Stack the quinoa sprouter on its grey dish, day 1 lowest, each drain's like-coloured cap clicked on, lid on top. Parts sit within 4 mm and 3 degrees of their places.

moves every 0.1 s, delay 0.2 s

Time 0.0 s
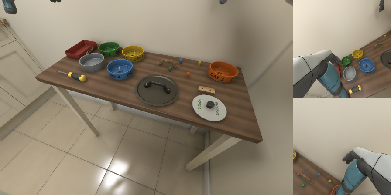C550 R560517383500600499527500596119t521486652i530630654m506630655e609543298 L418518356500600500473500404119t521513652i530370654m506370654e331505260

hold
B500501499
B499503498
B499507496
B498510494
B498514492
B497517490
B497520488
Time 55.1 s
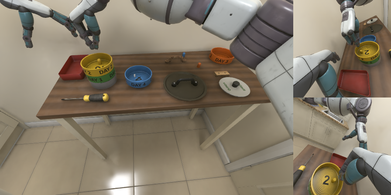C550 R441556371500600500402500519000t521550653i526564655m509555580e564525316 L396556380500600500422500437119t521530642i530354643m506354644e329530268

Rm500500503
Rt501502499i501498499
Rt500491502i499513503m500500508
Rt499468504i498547502m498509531
Rt499432495i501579489m497546554
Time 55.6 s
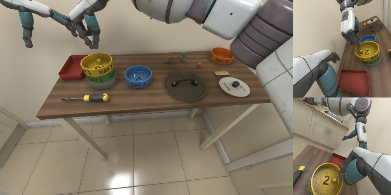C550 R441556371500600500402500519000t521545654i525572657m509555586e564525316 L396556380500600500422500437119t521530642i530354643m506354644e329530268

Rt500421480i506578474m497588546
Rt500442478i504551476m499589521
Rt500468480i504522483
Rt501487489i502508492m500523494
Rt501495494i502504495m500513494
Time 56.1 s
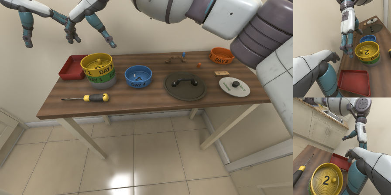C550 R441556371500600500402500519119t520461636i528656636m506648637e564525316 L396556380500600500422500437119t521530642i530354643m506354644e329530268

hold
Rt500500499i500497502m500502500
R503501501t500504503i500493507m500495506
R508502502500501500500t500507508i500489510m500490509
R519503504500502500500t500510510m500489510
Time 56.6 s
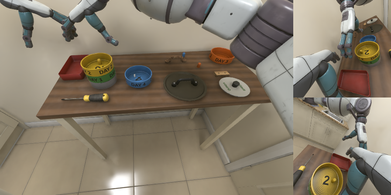C550 R442556371500600500402500519119t521456631i530657634m506658634e565525316 L396556380500600500422500437119t521530642i530354643m506354644e329530268

R529504506500503500500t500511509i500494505m500494505
R541505507500504500500t500505503i500496503m500496503e533504492
R549506506499505500500t500502501m500498501e540505489
R554507505499505500500e544506486
R555508503499505500500t500501500e544507484
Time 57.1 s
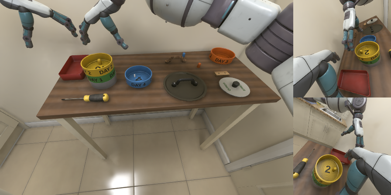C550 R459559374500600500403500525119t521468641i530646643m506647644e579528312 L396557381500600500422500437119t521530642i530354643m506354644e329530268

R555506503500505500500t500502500e542506483
R555507503500505500500t500499499i500499500m500499500e540506482
R555507503500506500500i500501500m500501500e538506481
R555506503499506499500t502500500i500501500m500500501e537505479
R555506503499505499500i500501500m500500501e534505479
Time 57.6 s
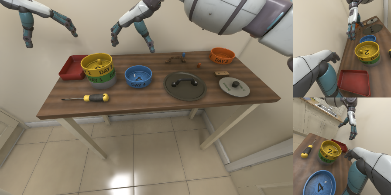C550 R488562376499600501406499535119t519469641i530645643m506646644e602532303 L396557381500600500422500437119t521530642i530354643m506354644e329531268

R555507505500505500500i500499500m500499500e533506478
R555506506500505500500e531505478
R555507506499506500500e528505479
R555506507499506499500e526505478
R554506508500505499500e524504478
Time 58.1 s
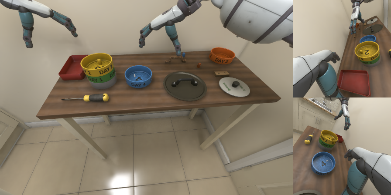C550 R520566379499600500411499545119t521470642i530646643m506646644e620534291 L396556380500600500422500437119t521530642i530354643m506354644e329530268

R554506510500505500500e521504480
R554508511500506500500e518504483
R554507513500506499500e515504485
R553507514500505499500e513503486
R553507515500505499500e510503489
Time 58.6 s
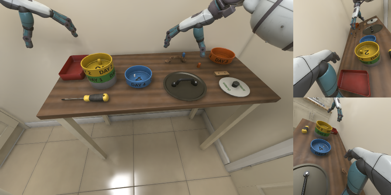C550 R546569384499600500415499553119t521470642i530646643m506646644e631537281 L396557380500600500422500437119t521530642i530354643m506354644e329530268

R553507516500506499500e508503491
R551507518500506500500e505501495
R551507520500506500500
R550507522500506499500
R549508524500505499500
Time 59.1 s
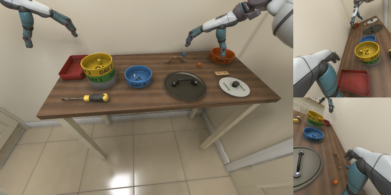C550 R577573395499600500422500562119t521470642i530646643m506646644e634539277 L396556380500600500422500437119t521530642i530354643m506354644e329530268

R548508525501505499500
R547509527501505499500e490498511
R542509526500505499500e486496515
R535508525500505499500e483497518
R527508521e484497515
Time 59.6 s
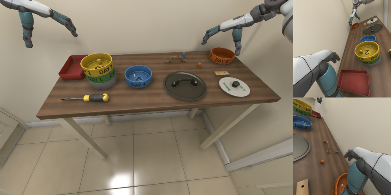C550 R601578408499600499427500569119t521470642i530646643m506646644e629539282 L396556380500600500422500437119t521530642i530354643m506354644e329530268

R521508517501503499500
R514506512
R508505508
R503503504
hold
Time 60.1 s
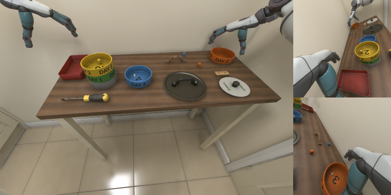C550 R609581415499600500430499571119t521470642i530646643m506646644e622539288 L396556380500600500422500437119t521530642i530354643m506354644e329530268

hold
hold
hold
R499502499
R498504499
R498508499
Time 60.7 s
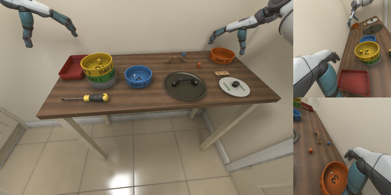C550 R609581415500600500430500571119t521470642i530646643m506646644e622539288 L396556380500600500422500437119t521530642i530354643m506354644e329530268

R499511499
R500514499
R500513499t500502501i500499501m500499501
R500511500t500505504i500496504m500495504
R500508500t500508506i500492506m500492506
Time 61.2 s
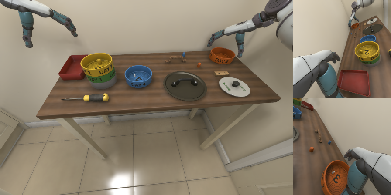C550 R609586415500600500430500571119t521470642i530646643m506646644e623542288 L396556380500600500422500437119t521530642i530354643m506354644e329530268

R500506500t500511507i500489507m500490507
R500504500t500508505i500488507m500489507
Rt500503502i500489506m500488505
Rt500492495i500497501m500488502
Ri500498500m500489501
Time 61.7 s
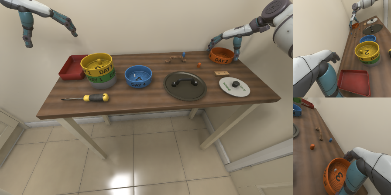C550 R609589415500600500430499571119t521480649i530635651m506632654e623544288 L396556380500600500422500437119t521530642i530354643m506354644e329530268

Rt500507502i500497501m500502500
Rt500517506i500495502m500504500
Rt500522508i500492503
Rt500515505m500499500
Rt500510503i499490504m500495501
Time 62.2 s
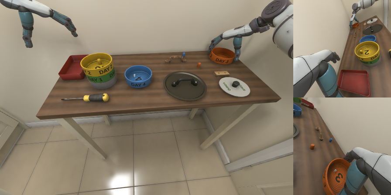C550 R609589415500600500430500571119t521483650i530634652m506631654e623544288 L396556380500600500422500437119t521530642i530354643m506354644e329530268

Rt501509503
hold
R500501500
R500497500
R497491499
R488484497
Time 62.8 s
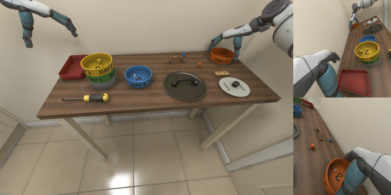C550 R609589414500600500430500571119t521481650i530634652m506630655e623543288 L396556380500600500422500437119t521530642i530354643m506354644e329530268

R476478493
R463476489500499500500e510491491
R454478486500498500500t499511503i499489504m501497500e510490491
R449481484e509492491
R448484484500498501500e506494494
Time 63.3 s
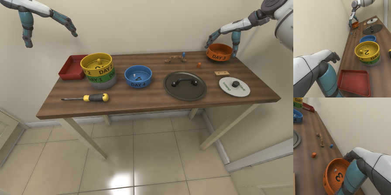C550 R597580411500600500429500571119t522481650i530633652m506630655e627539284 L396556380500600500422500437119t521530642i530354643m506354644e329530268

R448484484500498501500
R448486484500498501500
R447487484
R447488485499498501500e495492505
R447488484e493489508
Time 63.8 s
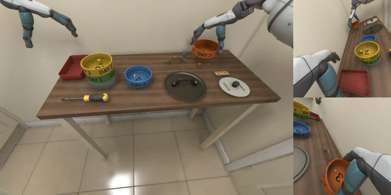C550 R569572402500600501427500569119t521480649i530633652m506629654e629537283 L396557380500600500422500437119t521530642i530354643m506354644e329530268

R447488484500498500500
R447488484500498500500
R447489484500498501500
R447489484500498501500e487491512
R447489484e485488513
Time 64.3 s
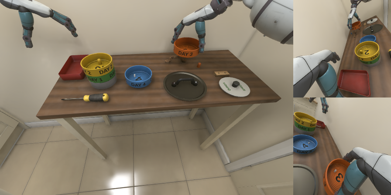C550 R539565393500600500425500566119t521480649i530633652m506629654e624533287 L396556380500600500422500437119t521530642i530354643m506354644e329530268

R447489484500498500500e483489514
R447490483e481491515
R447491483500498501500e480491515
R447490484500498501500e476490517
R447491484e476490516 L500500500
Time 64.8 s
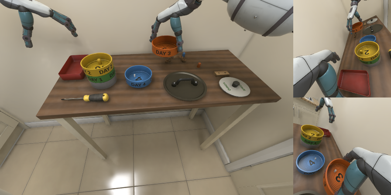C550 R513560385500600500423500564119t521480649i530633652m506629654e615527294 L396556380500600500422500437119t521530642i530354643m506354644e329530268

R446491484500498500500e473491517
R446491484500498500500e471490517
R446491483500498501500e470488516
R447492483500498501500
R447492483
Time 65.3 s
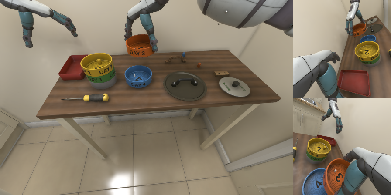C550 R482556375500600500421500562119t521480649i530633652m506629654e600521303 L396556380500600500422499437119t521530642i530354643m506354644e329530268

R447493484500498500500
R448493484500498500500e465490513
R453495486e466488511
R459496488500499501500e470492509
R468498490e475494507
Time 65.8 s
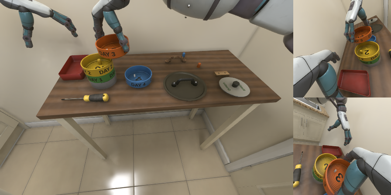C550 R455552366500600500420500559119t521480649i530633652m506629654e581516310 L396556380500600499422499437119t521530642i530354643m506354644e330530268

R475500492e481497505
R484501495501499500500
R491502497
R497502499
hold
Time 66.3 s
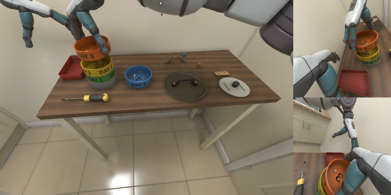C550 R443552363500600500419500558119t521480649i530633652m506629654e572515313 L396557381500600500422500437119t521530642i530354643m506354644e329530268

hold
hold
hold
R500500500499500501500
R500501501498500502500
R501503502497500502500
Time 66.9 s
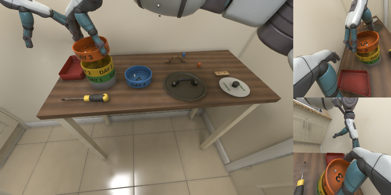C550 R442553363499600500419500558119t521480649i530633652m506629654e572515313 L396557381500600500422500437119t521530642i530354643m506354644e329530268

R501507502496500503500
R500511501497500503500
R500514501498500502500
R500514501
R500513500
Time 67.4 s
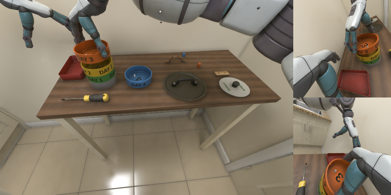C550 R442558363495600494419499558119t521480649i530633652m506629654e573521313 L396557381500600500422500437119t521530642i530354643m506354644e329530268

R500510500
R500508500
R500505500
R500503500
hold
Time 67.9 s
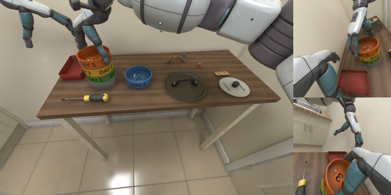C550 R442562363495600494419499558119t521480649i530633652m506629654e574524314 L396557381500600500422500437119t521530642i530354643m506354644e329530268

hold
Rt499508502i499492503m500499500
R500499500t500503501i500497501
Rt500499500i500501500m500501500
Rt500499499
Rt500499499i500501499m500501500
Rt500499499i500502499
Rt500497498i500505497m500503498
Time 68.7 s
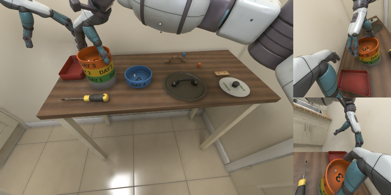C550 R442562363495600495419499558119t521479649i530634652m506631654e574524314 L396557381500600500422500437119t521530642i530354643m506354644e329530268

R500499500t500495496i500507495m500509495
R500495500t500494495i500513490m500511493e499495500
R500490500t499493495i500514490m500512492e500490499
R500483500t497496497i500508494m500508494
R500476500t500499499
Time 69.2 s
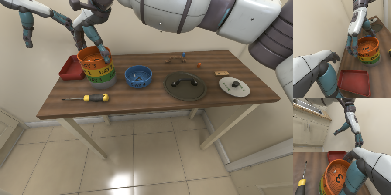C550 R442561363495600494419499558119t521472644i530641646m506640649e574522313 L396556380500600500422500437119t521530642i530354643m506354644e329530268

R500476499i500498501m500502499
R500480500
R500486500
R500491500
hold
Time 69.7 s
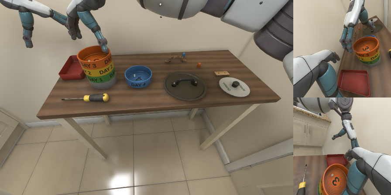C550 R442550363495600495419499558119t521471642i530646643m506647644e573517313 L396557381500600500422500437119t521530642i530354643m506354644e329530268

hold
hold
Ri499499501m500498500
Rt501503503i497496504m500479503
Rt501508506i494490507m500436491
Rt498514508i493484508m502418466
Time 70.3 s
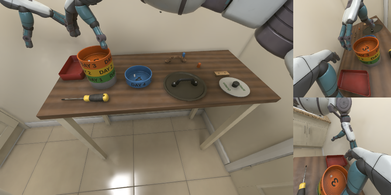C550 R442549363495600495419499558119t521471643i529645644m506641645e572517313 L396557381500600500422500437119t521530642i530354643m506354644e329530268

Rt502513507i494487506m503434449
Rt503509504i497493503m503470463
Rt501504502
Rm500498492
hold
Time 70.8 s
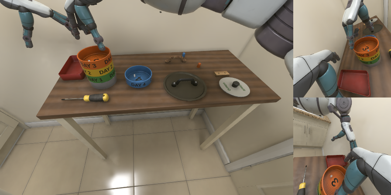C550 R442549363495600495419499558086t523486652i522630653m508556599e572517313 L396557381500600500422500437119t521530642i530354643m506354644e329530268

R501497500t499509501i500497501
R501492500t500512501i500493502
R507485502t500511501i500490502e505491497
R516479504500501500500t500509500i500490501e511489495
R530480507t500509500i500490500e520492493
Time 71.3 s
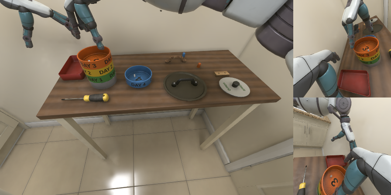C550 R442546363495600494419499558074t522496653i522625654m508554593e573515313 L396557381500600500422500437119t521530642i530354643m506354644e329530268

R544488510500502499500t500510500i500491500e530497490
R553498513500502499500t500511500i500490500e537504488
R555504513500502499500t500511500i500490500e538509487
R555511513500502499500t500511500i500489500e538513486
R554511513501502499500t500510500i500489500e536511485
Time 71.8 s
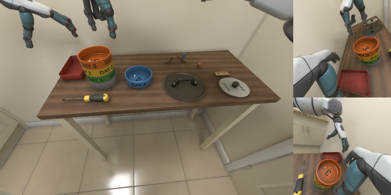C550 R466541369496600495421500561049t522512653i522607655m508554593e589515307 L396557380500600500422500437119t521530642i530354643m506354644e329530268

R553515513500502499500t500509500i500489500e535513484
R553515513500502499500t500509500i500489500e532512484
R553517513500502499500t500499500i500499500e531513483
R552518513501502499500t500502499i500495499m500500499e529514483
R552519513501502499500t500499500i500497500m501500500e528514482
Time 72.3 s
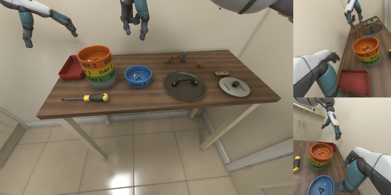C550 R494548376497600496423500564028t522524653i522592655m508554593e608522299 L396556380500600500422500437119t521530642i530354643m506354644e329530268

R552520512500502499500t500504500i500495500m500500501e526513482
R552520512500502499500m500500501
R551520512500502499500t500504500i500498500
R551521512501502499500t500502500i501496500m500500499
R551521513501502499500t500506499i501492499m500500497e520511482
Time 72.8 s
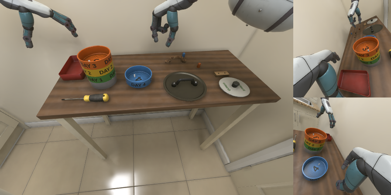C550 R522559383497600497425500566024t522526653i522588655m509554593e621530289 L396557381500600500422500437119t521530642i530354643m506354644e329530268

R551523512500503499500t500501500i500500499m500501500
R551522512500502499500i499502500m500500501
R550523512501502499500
R550523512501502499500e513510486
R546523511501502499500i500501500
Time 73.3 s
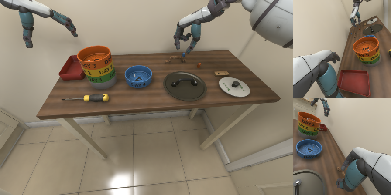C550 R547569389498600498427500569021t522529653i522586654m509555593e631538281 L396557381500600500422500437119t521530642i530354643m506354644e329530268

R542521510501502499500
R534519508
R527516506500501499500
R518512505500501499500
R510509503
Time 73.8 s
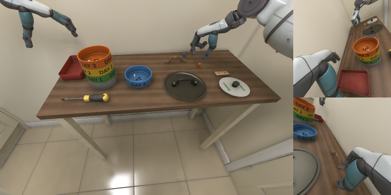C550 R568580394499600500429499571022t522529653i522587655m509554593e635543276 L396556381500600500422500437119t521530642i530354643m506354644e329530268

R504506501
hold
R500500500
hold
hold
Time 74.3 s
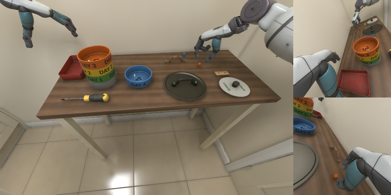C550 R572584395500600500430500571022t522529653i522587655m509554593e635544275 L396556381500600500422500437119t521530642i530354643m506354644e329530268

hold
R498501499
R497503498
R496507498e502499497
R496510498t500501500i500499500
R497512498t500505500i500496500
R499513498
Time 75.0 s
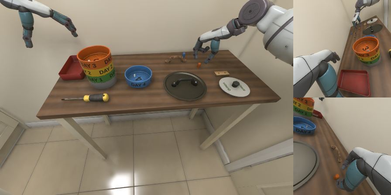C550 R571586394500600500430500571022t522529653i522587655m509554593e635544275 L396556381500600500422500437119t521530642i530354643m506354644e329530268

R500511500i501496500
R500508500t500504500i501496500
R499506500i501496500
R500504500t500503500i500496500
R500502500t500503500i500496500
